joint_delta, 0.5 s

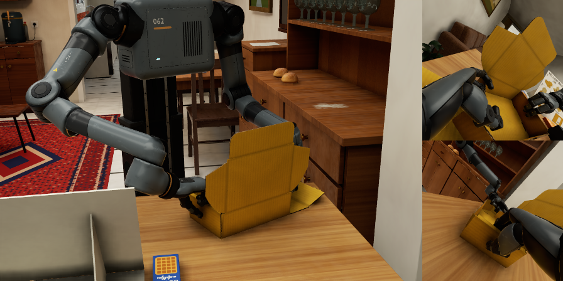R joints 20 51 -40 91 114 -58 -86, 465 -143 47, 0 37 -93, -2 93 37, 7, tips 16 35 123, 25 58 124, 6 58 123, -14 43 57. L joints -11 13 -10 97 90 -44 -1, 473 68 63, 0 -97 -22, -100 -2 7, 25, tips 18 -18 107, 26 -74 109, 6 -43 73, -13 -41 66. Torso joints 762. Base. Camera 1413 -721 589, -80 52 -30, 55 84 -3

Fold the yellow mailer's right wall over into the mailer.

R507466493449494492475493t501506498i500497499m500499500r500500500 L509497505479510495492500t499499500i500500500m500500500r500500500 T499 B500500499
